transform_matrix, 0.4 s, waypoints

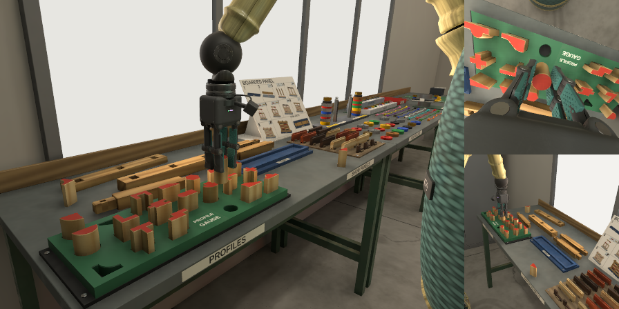R 588 -102 130, 0 0 -100, 33 94 0, 29. Base. Camera 300 518 354, 37 -88 -29, -92 -39 1
matrix: -0.943 0.333 0.002 0.588 0.333 0.943 -0.002 -0.102 -0.003 -0.001 -1.000 0.130; gripper: 0.029
base: 0.000 0.000 0.000

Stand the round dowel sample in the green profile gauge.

matrix: -0.943 0.333 0.003 0.569 0.333 0.943 -0.002 -0.094 -0.003 -0.001 -1.000 0.116; gripper: 0.022
